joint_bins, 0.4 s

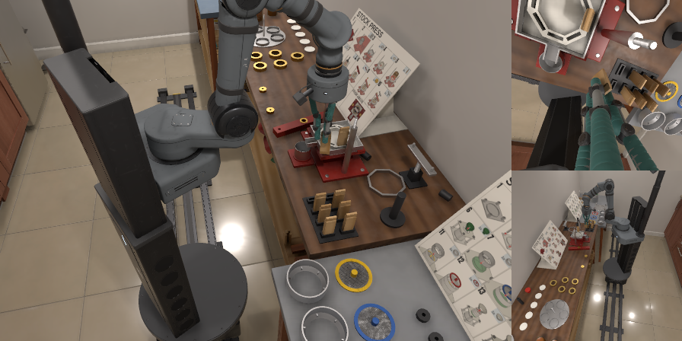R joints 40 -20 0 129 -19 57 -72, 409 -202 972, 2 -6 -100, 63 -78 6, 14. Torso joints 721. Base. Camera -219 -708 1648, 42 55 -72, 79 -62 -1

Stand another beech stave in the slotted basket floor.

93 140 140 101 117 142 205 0 128 128 128 128
